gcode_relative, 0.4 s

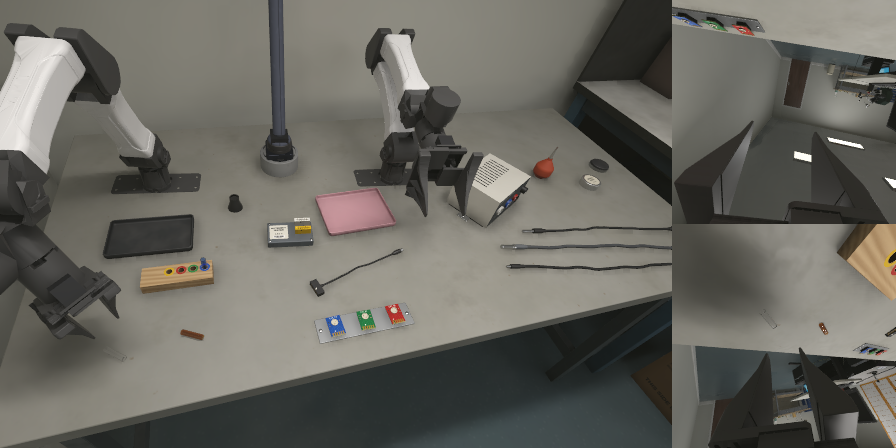R 486 -302 83, 30 43 -85, -71 70 10, 38. L 342 301 151, 99 -5 -15, 5 100 2, 75. Camera 822 -47 646, -67 19 -72, 16 98 10

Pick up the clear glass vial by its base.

T1 G91 G1 X15.1 Y3.5 Z-8.8 A-6.8 B-2.0 C11.1 S38.0
